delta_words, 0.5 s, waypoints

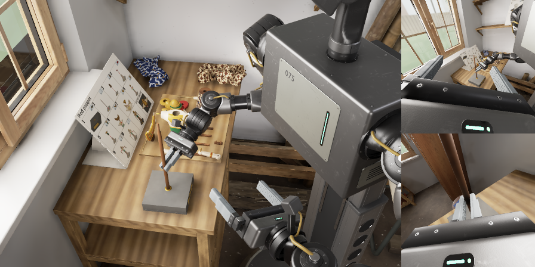R -173 1043 932, -58 34 -74, -78 0 62, 11. L 48 637 496, -50 7 86, 81 39 44, 110. Base. Camera 1941, -3 69 72, 100 5 0

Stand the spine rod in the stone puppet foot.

R down 24 tipright 1 close 11 L right 0 B500500500
